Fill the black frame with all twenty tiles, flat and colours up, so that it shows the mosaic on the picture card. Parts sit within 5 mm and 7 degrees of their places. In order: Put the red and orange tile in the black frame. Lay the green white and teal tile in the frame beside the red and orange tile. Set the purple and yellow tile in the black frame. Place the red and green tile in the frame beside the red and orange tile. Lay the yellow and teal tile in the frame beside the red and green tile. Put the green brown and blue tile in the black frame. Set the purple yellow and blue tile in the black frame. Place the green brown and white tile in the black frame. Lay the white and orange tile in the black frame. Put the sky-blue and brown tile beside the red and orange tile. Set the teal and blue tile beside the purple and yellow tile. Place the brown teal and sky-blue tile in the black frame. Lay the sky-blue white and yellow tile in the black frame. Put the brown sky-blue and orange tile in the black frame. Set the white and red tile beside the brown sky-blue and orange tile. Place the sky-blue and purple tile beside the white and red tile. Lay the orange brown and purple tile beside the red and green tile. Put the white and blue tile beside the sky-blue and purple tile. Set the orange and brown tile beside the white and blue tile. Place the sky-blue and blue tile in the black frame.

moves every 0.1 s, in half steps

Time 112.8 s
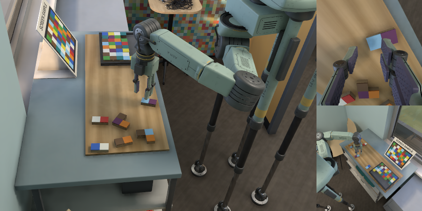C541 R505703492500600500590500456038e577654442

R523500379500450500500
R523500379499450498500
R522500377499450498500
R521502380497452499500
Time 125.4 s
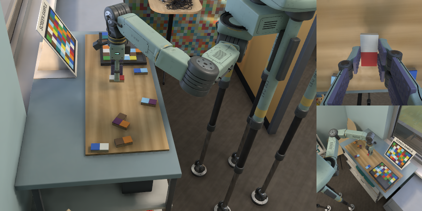C541 R480701517500600499491501600027e543651453

R526500624502496499500
R526500624502496499500
R526500624
R526500624502498499500e430488566
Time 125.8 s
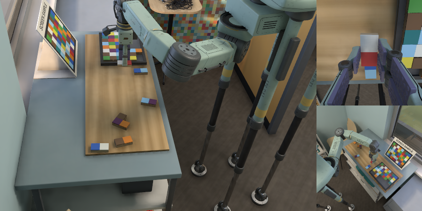C541 R485701540500600499489501599027e529646464

R527500626501496502500e429488576
R526502624501496502500
R527502622
R523506608502498499500
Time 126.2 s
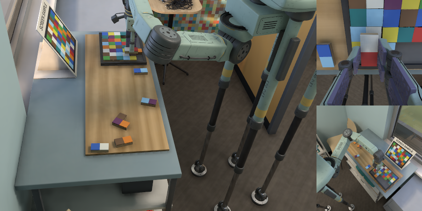C541 R491701565500600499487501599027e515643482

R518512587502496499500
R511514561
R507512535
R503508517
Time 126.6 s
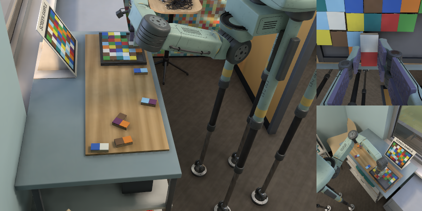C541 R495704582500600500485501599027e509642493

hold
hold
hold
R501502497
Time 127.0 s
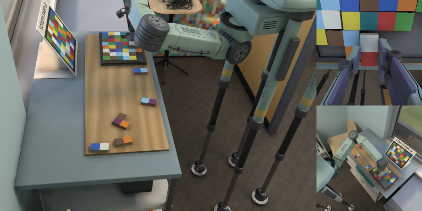C541 R495704583500600500485500599027e509642494

R501508497
R502510499
R500510500
R497510499
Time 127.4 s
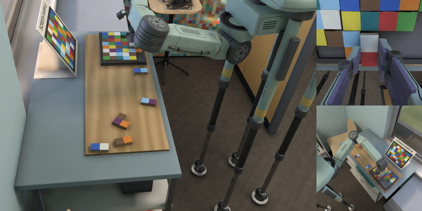C541 R495706583500600500485500599027e508643493

R495510496
R497508495
hold
R500502500
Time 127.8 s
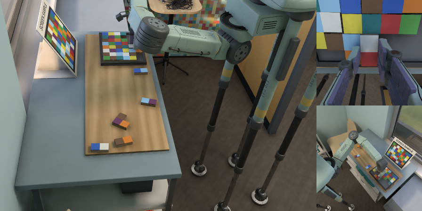C541 R494707582500600500485500599027e508644493

hold
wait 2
R500500500500500500510
R500500500500500500505
hold
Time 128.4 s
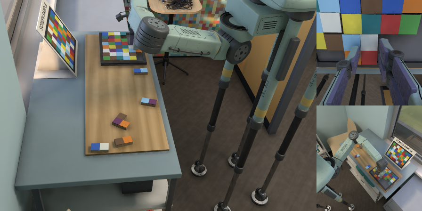C541 R494707582500600500485500599032e508644493

hold
R500494500
R500482500
R502476492500502500500
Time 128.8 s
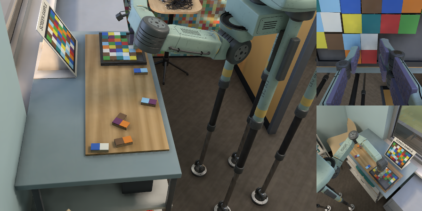C541 R494706582500600500485500599032e509643493

R504482476
R511492449500506500506
R516496418500508500500
R520498394500510500500e559518404
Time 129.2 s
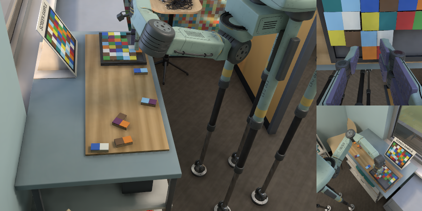C541 R496703572500600500489500599036e514643484

R522500386500512500500
R524500381499512498500
R524500378499512498500
R526500377499512498500
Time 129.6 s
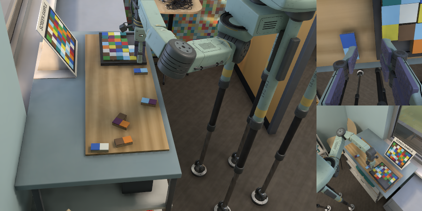C541 R501703549500600501497499600038e530647463

R525502375499514498500e606538417
R523500376497514499500
R523500379498512501500
R524500381498512501500e620524451
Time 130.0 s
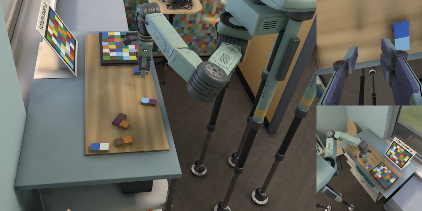C541 R505703527500600500505500600038e554655447

R525502380499512498500e627502463
R522506386499512498500e617498476
R519510400499510498500e595516483
R513516429497508499500e558526491
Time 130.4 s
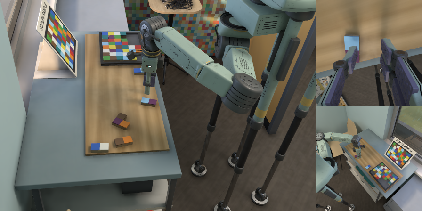C541 R510704501500600501514499599038e577657441

R509518453e538522493
R504512476e520508498
R502504492500500500500
hold
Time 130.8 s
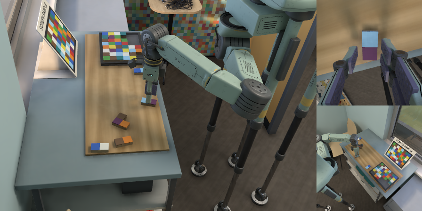C541 R512707494500600500516500599038e583660441

hold
hold
hold
R498502501
hold
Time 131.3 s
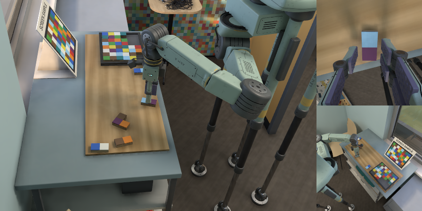C541 R511707494500600500516500599038e583660440

hold
hold
R500510500
R498522501500502500500
R498524501
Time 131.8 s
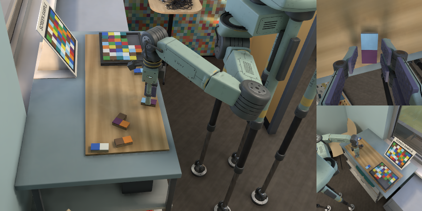C541 R511710495500600500517500599038e582661440

R500516500
R500510500
R500506500500500500482
R500502500
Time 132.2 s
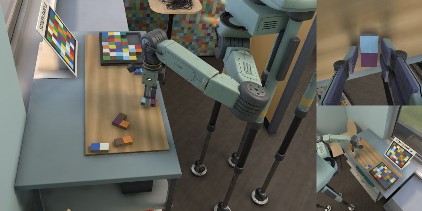C541 R511712495500600500517500599034e582663440

hold
hold
hold
hold
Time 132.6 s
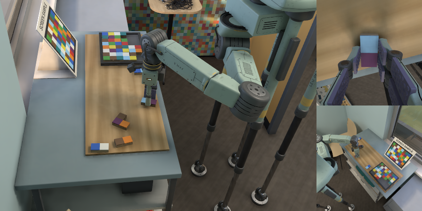C541 R511712494500600500517500599027e582663440

R500496500
R500478500500500500490
R499460503
R497454518500498500500
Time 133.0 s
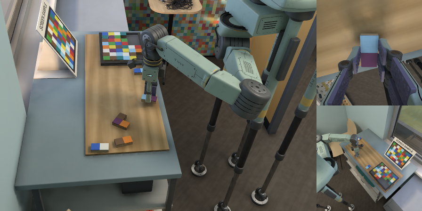C541 R511706495500600500517500599027e582660441

R493458539500496500500
R487472571500492500500
R481484600500490500500
R476494619500490500500
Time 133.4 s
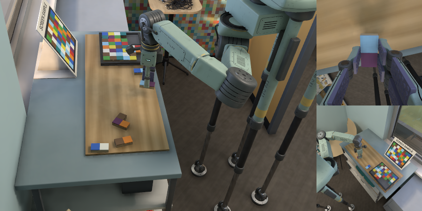C541 R508701511500600499511501599027e570653443

R474498628500488500500
R475500629502488499500
R476500634503488501500e377466567
R474500635503488501500e381470577
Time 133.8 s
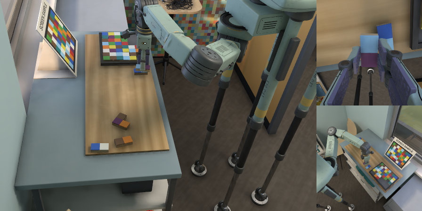C541 R503701538500600499503501600027e545643454

R475500632503486501500e388470589
R475500629501486502500e392486596
R475500632501486502500e391512601
R475502632503488501500e402514608
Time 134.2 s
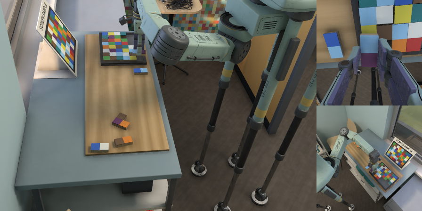C541 R498701564501600499494501600027e522640474

R475504629503488501500e420500611
R478508614501490502500
R481512596501492502500
R485514565501494502500
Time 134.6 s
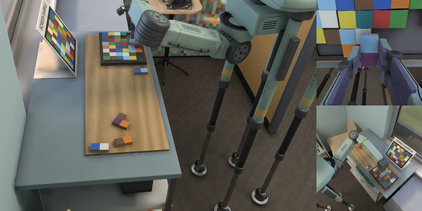C541 R495702585501600499488501599027e509640496

R491512536503496501500
R495508515
hold
hold
hold
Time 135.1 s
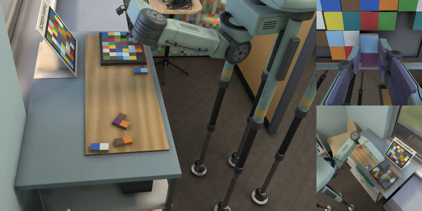C541 R494704590500600501486499599027e507641500

hold
R497504499
R497508499
R498512501
R500510500
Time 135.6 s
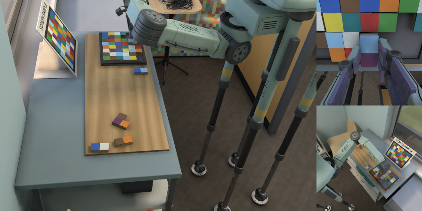C541 R493705590500600500486500599027e506641500

R499510498
R495508496500498500500
R496508498
R497506499
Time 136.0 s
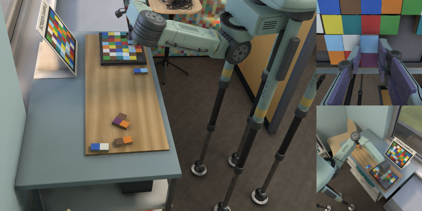C541 R493707589500600500485500599027e506642500

hold
hold
hold
R500500500500500500510
